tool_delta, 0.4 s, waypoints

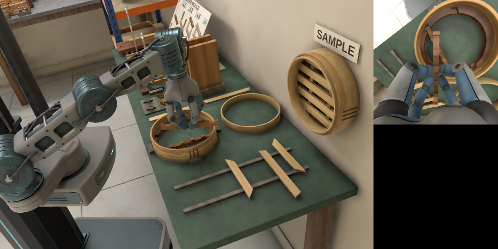R -85 610 828, 5 99 -13, 83 3 56, 15, tips 0 -17 157, 18 0 157, 0 18 157, -17 0 156. Base. Camera 720, -9 59 80, 99 15 0

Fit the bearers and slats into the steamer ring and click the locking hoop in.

R588515504503495449485t500520489i470500481m500472483r526500484 B501500500
